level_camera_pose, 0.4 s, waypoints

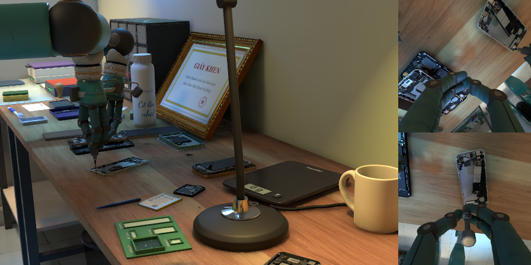R -249 325 1210, 0 100 0, 63 0 -77, 4, tips 0 -11 145, 12 10 146, -12 11 146. L -250 339 1356, -20 95 -24, -34 -30 -89, 0, tips 0 5 145, 12 -3 147, -12 -5 146. Base. Camera 391, -1 25 97, 100 2 0
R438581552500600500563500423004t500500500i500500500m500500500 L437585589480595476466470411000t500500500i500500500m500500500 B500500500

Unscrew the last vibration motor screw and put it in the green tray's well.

R438582552500600500563500423000t500521489i500484492m500484493 Lt500498500i500502499m500501499
